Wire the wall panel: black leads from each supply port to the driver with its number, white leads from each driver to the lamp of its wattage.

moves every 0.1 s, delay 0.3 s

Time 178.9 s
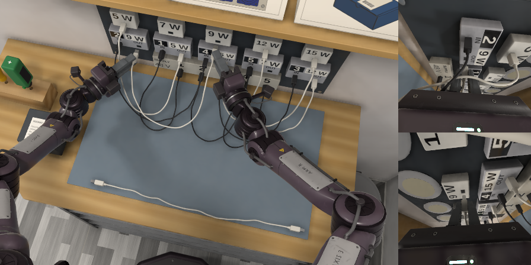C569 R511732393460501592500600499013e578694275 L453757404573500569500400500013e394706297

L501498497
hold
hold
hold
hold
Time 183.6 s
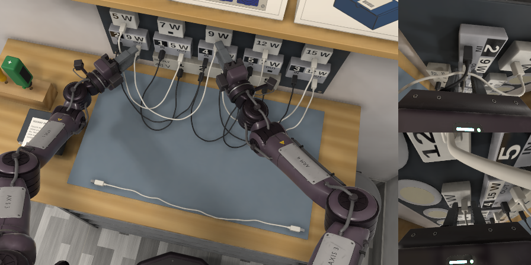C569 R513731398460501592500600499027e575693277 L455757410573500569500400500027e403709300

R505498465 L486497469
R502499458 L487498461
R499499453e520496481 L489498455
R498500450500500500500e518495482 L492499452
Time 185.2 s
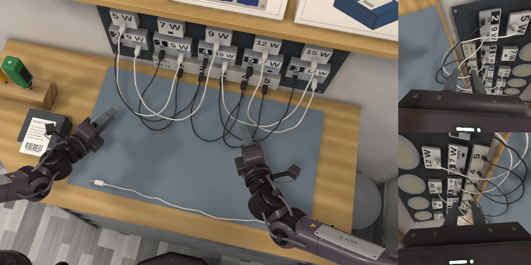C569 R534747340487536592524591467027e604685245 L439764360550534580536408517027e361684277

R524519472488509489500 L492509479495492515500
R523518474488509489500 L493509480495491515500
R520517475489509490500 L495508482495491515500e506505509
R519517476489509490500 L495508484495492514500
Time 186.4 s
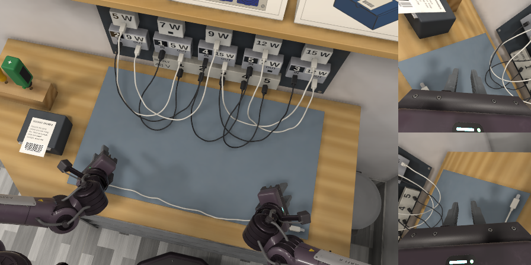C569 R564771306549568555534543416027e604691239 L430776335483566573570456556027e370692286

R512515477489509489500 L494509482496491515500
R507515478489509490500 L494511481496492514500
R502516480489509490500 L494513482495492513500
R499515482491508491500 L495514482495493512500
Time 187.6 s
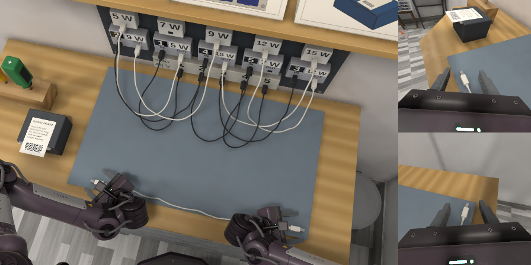C569 R573787286581557511514500401062e593709242 L426787319437557552563500578062e390706296

hold
hold
L499500500
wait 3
R500503499500501500468 L499503500500498500470
R500508499500503500500 L499508500500496500500
R499512500500504500500 L500512499500495500500
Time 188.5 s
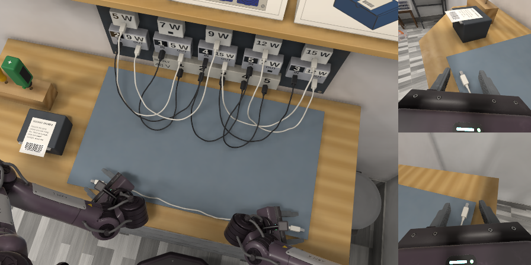C569 R573787286581558512514500401062e593709242 L426787319437557552563500578062e390706296

R499514500500504500500 L501514499500494500500
R499514500500503500500 L500514500500496500500
R499513500 L500513499
R500511499 L500511499
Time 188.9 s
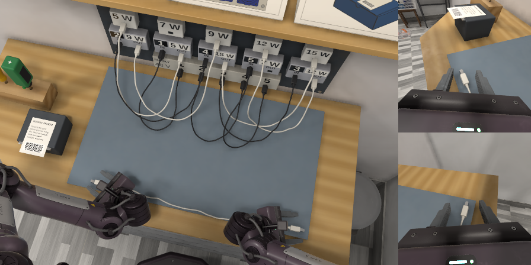C569 R573790286581557508510500401062e591711241 L426790319434557548559500581040e392709294

R499508499 L500508499
R499504499 L500504499
R500502499500500500500
hold
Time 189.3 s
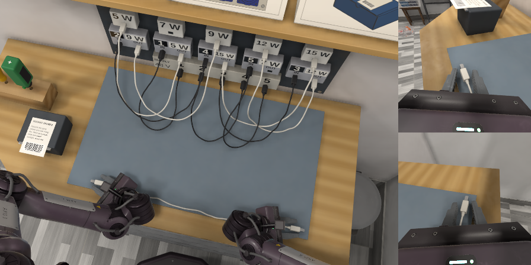C569 R573797286582557506508500400030e588715241 L426797319432557546556500583032e394714290

R500502500500500500470 L499503500500500499468
hold
hold
hold
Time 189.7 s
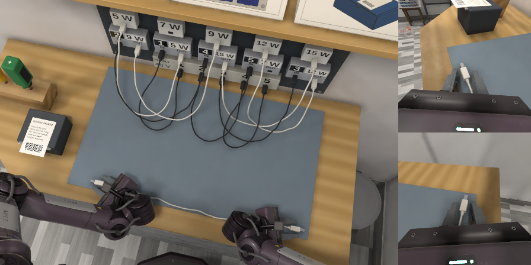C569 R573797286582557506507500400030e587716241 L426797319432557546556500583032e395715290

hold
hold
hold
hold
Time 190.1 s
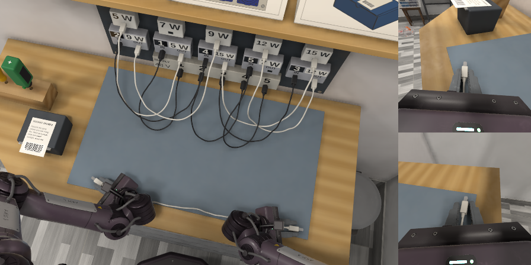C569 R573797287582556506507500400014e587716242 L426797319432557546556500583013e395715291

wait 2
R499499500501499502500 L500500500500501498500
R499494502502498503500 L501496501501502496500
R499486506505496505500 L503487504502504493500
R498480508507494506500 L504480505503505492500
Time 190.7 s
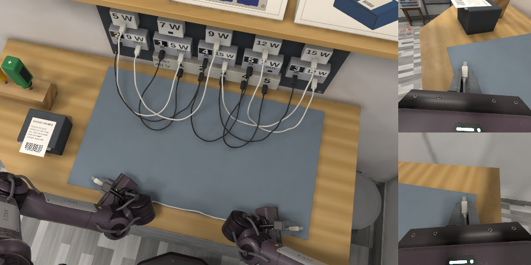C569 R572797287582557507508500400013e588716241 L426797319432557546556499583013e394714291

R497477510509493507500 L506477507504506490500
R496478513510492508500 L509476509505507488500
R494480517511491509500 L512477512506508487500
R493483519512491510500 L513480514506508486500
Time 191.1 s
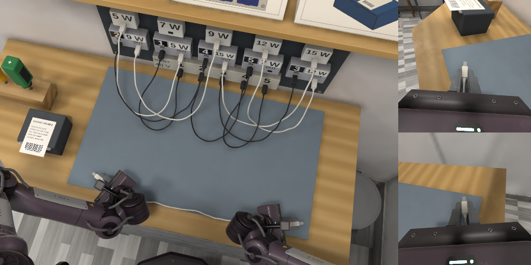C569 R572790290576563516514509401013e592711240 L428791322441562552560490579013e390709292

R492484520512491510500 L514481514505509486500
R491484520512491510500 L515481514505509486500
R491484520512491510500 L515480514506509485500
R491484519512490510500 L516480514506509485500e482494486
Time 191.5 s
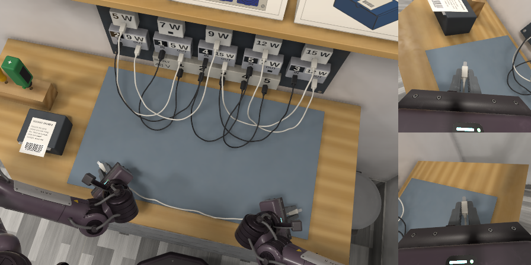C569 R569781299561569540525531408013e601698238 L434780329465567565566469568013e381697294

R491484519512490510500 L516480513506508486500e480497481
R491483519512491510500 L515480513506508486500e479494480
R491484519512491510500 L515479513506509485500e480491481
R491484520512490510500 L515479512506509485500
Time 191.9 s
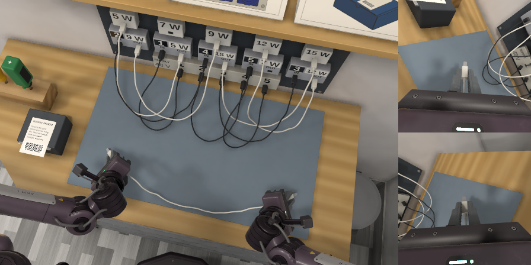C569 R565774308543568560531551420013e605689237 L441771335489566574565448556013e373694288

R491486521512490510500 L516480513506509486500
R491488523512491510500 L517480516506509486500
R492490525512491510500 L517480517506509485500
R492492526512490510500 L517480518505509485500
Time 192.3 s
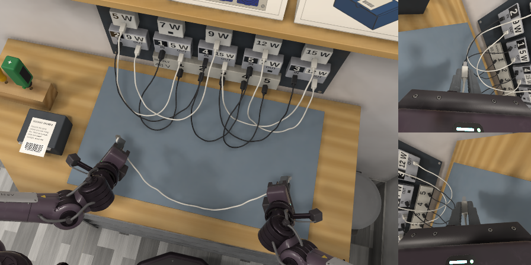C569 R560767318522561576532569435013e607685232 L448762342513558580558430542013e365689281

R492493526512490510500 L517479519505509486500
R492493526512491510500 L517479518506509486500
R493493526512491510500 L517479518506509486500
R492493525512490510500 L517479518506509485500
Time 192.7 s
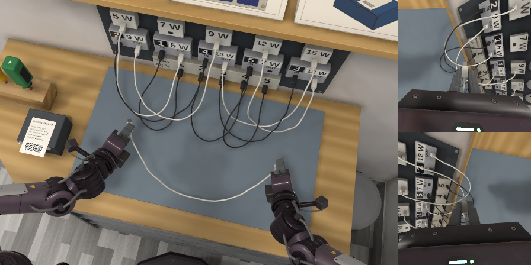C569 R557764329502548588528584454013e607685232 L456753351536546581545415528013e363685280

R492493525512490510500 L517478518506508485500
R492493525512491510500 L517478518506508486500
R493492525512491510500 L517478517506509486500
R493492525512491510500 L516478517506509486500
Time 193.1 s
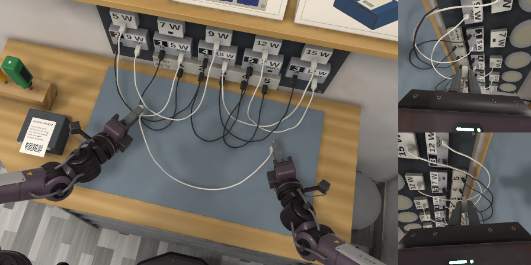C569 R553761341482530594519594473013e605689237 L463744359555528579528405515013e364686281

R494493526511491509500e485516523 L515480519505508487500e513506514
R496493527510493508500e483516524 L514482522504506489500e516507516
R499494531507495506500 L513487527503505492500e518508517
R502497534504497503500 L511492532502503495500
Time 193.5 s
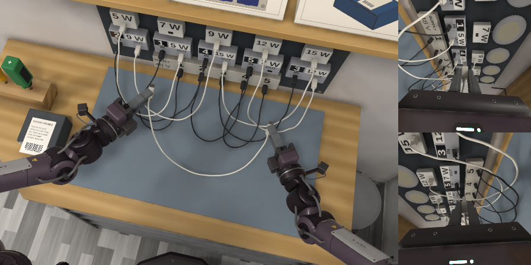C569 R550759352467512594508599490013e601694243 L470736367568511573511401505013e366688284

R505498537502499502500 L509495536
R505499537 L508499536
R504499534 L507499533
R502499529 L506499528500500500500
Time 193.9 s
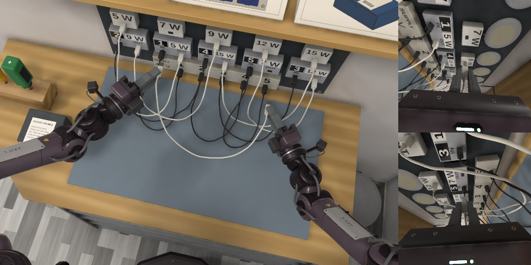C569 R550757367460500592500600500013e594701252 L475731381573500568500400500013e374691291

R500499522 L504498520
R498499515 L503499513
R498498508 L502498507
R499498503 L500499504
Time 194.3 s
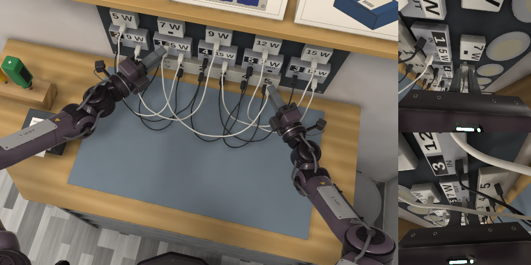C569 R552757382460500592500600500013e585705261 L478731395573500568500400500013e382693297

L500499501
R500499499
hold
hold
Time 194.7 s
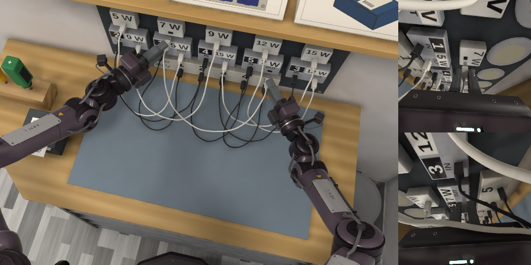C569 R551757386460500592500600500013e581706264 L479731399573500568500400500013e385694299

hold
hold
hold
R500498498
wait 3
R500498501 L501499501
R501497504 L501499504
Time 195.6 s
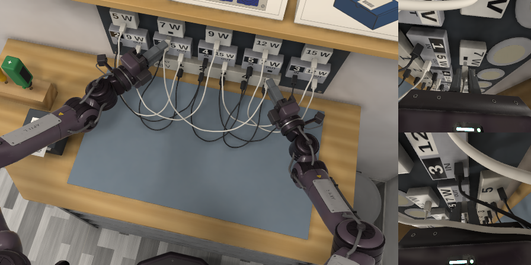C569 R551757386460500592500600500013e581706264 L479731399573500568500400500013e385694299

R502497505 L502498505
R502498504 L501498504
R500499503 L501499503
R500499503 L501499503
R501498504 L501499504
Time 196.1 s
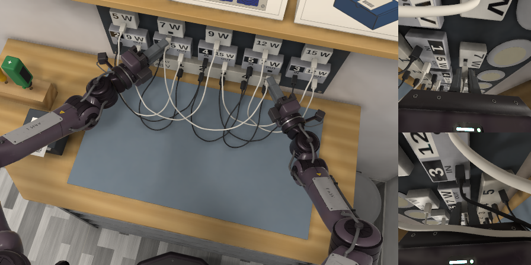C569 R552756388460500592500600500013e579707265 L479731401573500568500400500013e387695300

R501498504 L501499505
R500499503 L501499503
hold
hold
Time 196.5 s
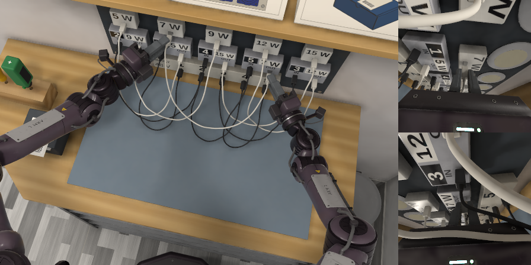C569 R552756390460500592500600500013e577708267 L480731403573500568500400500013e389695301

R501498506 L502499506
R502498510 L502499509e511499507
R502498511 L503499511
R502499513 L503499513
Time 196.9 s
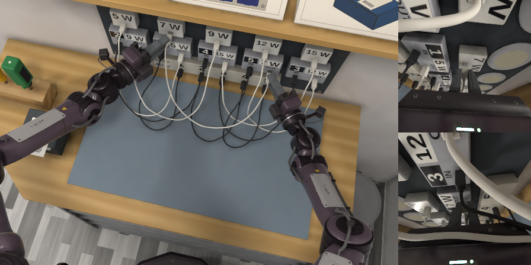C569 R552756390460500592500600500013e575708268 L480731403573500568500400500013e390695302

R503499514 L504499514
R502499514 L504499515
hold
R502499511 L503499511
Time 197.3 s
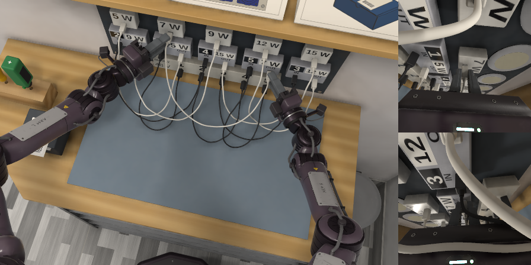C569 R553756392459500591500600500013e570710270 L480731405574500568500400500013e393695303

R501498507 L502499506
R500498502 L500499501
R499498499 L500499498
R499499497 L499499497
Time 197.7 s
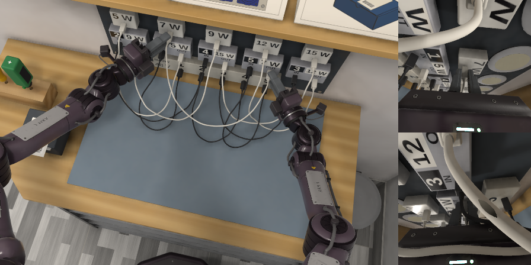C569 R553756392459500591500600500013e570710270 L480731405574500568500400500013e392695303

R499499497 L499499497
L499499497
hold
hold
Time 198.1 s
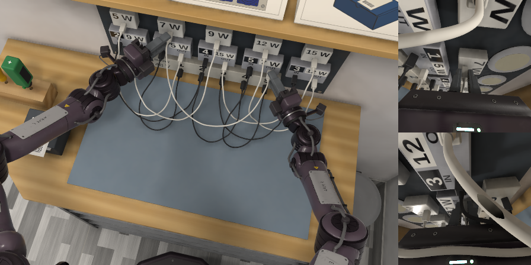C569 R553757392460500592500600500013e574708268 L480731405573500568500400500013e390695303

R499499497500500499514 L499499497500500500514
hold
hold
hold
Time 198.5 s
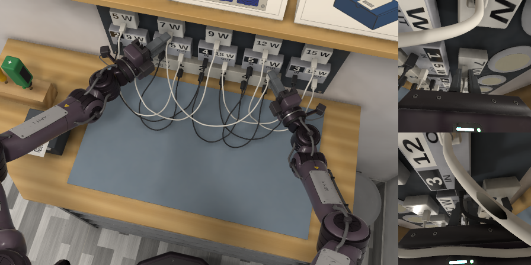C569 R553757392460500592500600500013e575708268 L480731405573500568500400500013e390695303

L499499496
hold
R501498497 L498499498
R502498494e500498502 L496499496
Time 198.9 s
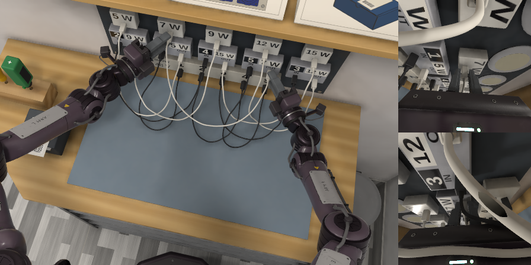C569 R552757392460500592500600500022e575708268 L480731405573500568500400500024e390695302

R503498488 L492499491
R505497480 L488499484
R505497470 L484499475
R503497461 L482499467
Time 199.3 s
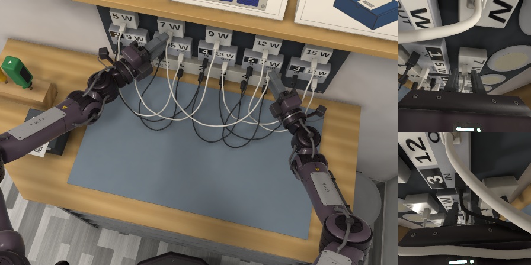C569 R553757390460500592500600500027e578707267 L479731404573500568500400500027e387694301

R500498455 L482499461
R497499451 L483499457
R495499450500500499500e521487476 L483499456501500501500e477489481
R495497452500500497500 L484498457502500503500
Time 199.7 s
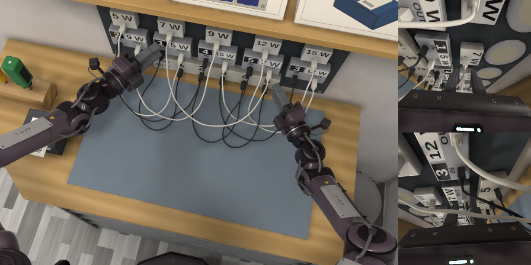C569 R555756376461500592501600500027e590702257 L472731392573500569500400500027e376691293

R496495457500500493500 L485497460503499507500
R497493460499500488500 L486496464504499511500
R498490463498501485500 L487493467505499514500
R499490465498502484500 L487493468506498515500
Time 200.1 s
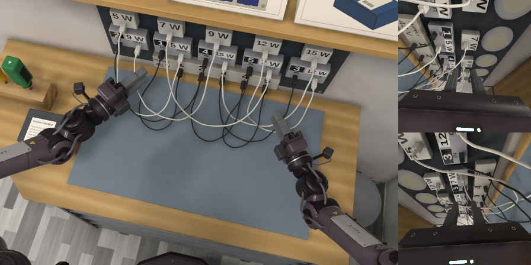C569 R554756355461502592504600499027e600695245 L465731373572502569504400499027e365685283

R499490467499502483540 L487494469506498516540
R499491469499501484540 L487494471505499515540
R499492475499501487540 L490494477504499512540
R499494482499501490540 L493496483503499509540
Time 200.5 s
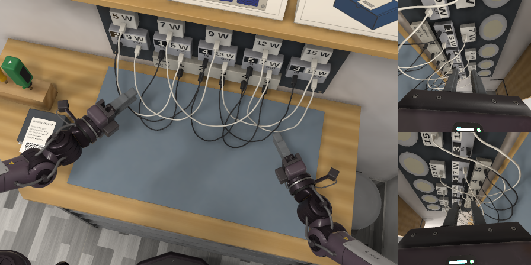C569 R553752338466513593527596496027e607685233 L459728358569512572526404492027e357677273

R499497489499500494540 L496498490502499506540
R500498495500500498540 L498499496501500502533
R500499499
L499500499500500500500
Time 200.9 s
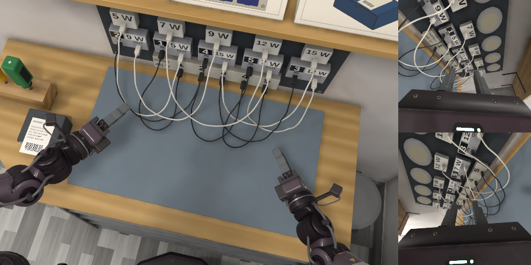C569 R553749328470521593545589494046e609680226 L455726349564520574543410487054e354672266

hold
L500499498
hold
hold
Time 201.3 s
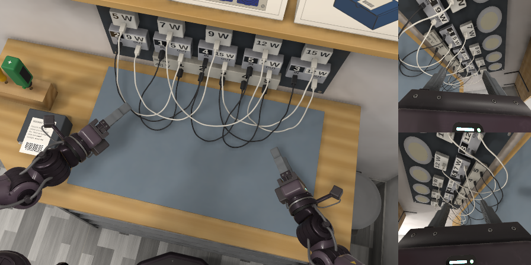C569 R553749328470521593545589495067e609680225 L455726348564521574544411487079e354672265

hold
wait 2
R500500499
R500500500
hold
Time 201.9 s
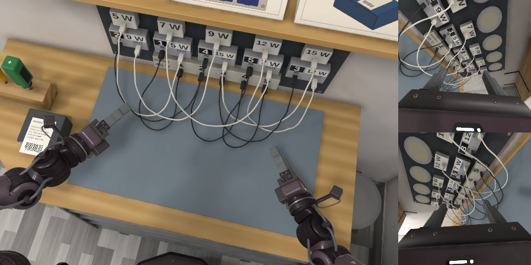C569 R553749328470521593545589495079e609680225 L455726348564520574543411487079e354672266

hold
hold
hold
hold
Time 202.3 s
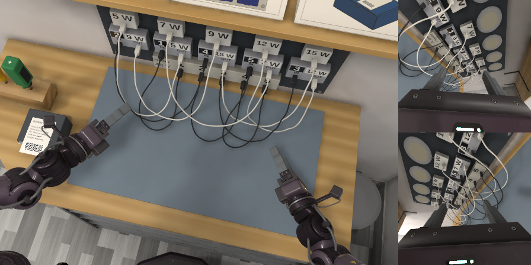C569 R553749328470521593545589495079e609680226 L455726348564520574543411487079e354672266

hold
hold
hold
hold
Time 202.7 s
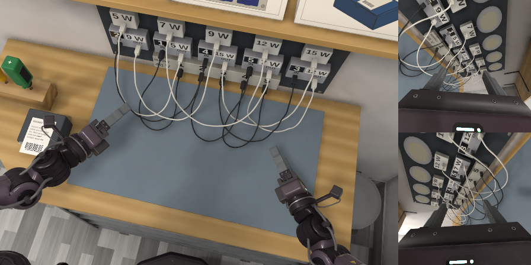C569 R553749328470521593545589495079e609680226 L455726348564520574543411487079e354672266

hold
hold
hold
hold
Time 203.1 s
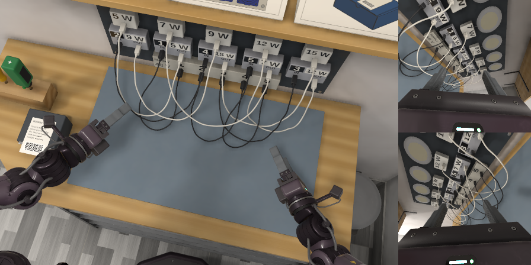C569 R553749328470521593545589495079e609680226 L455726348564520574543411487079e354672266

done
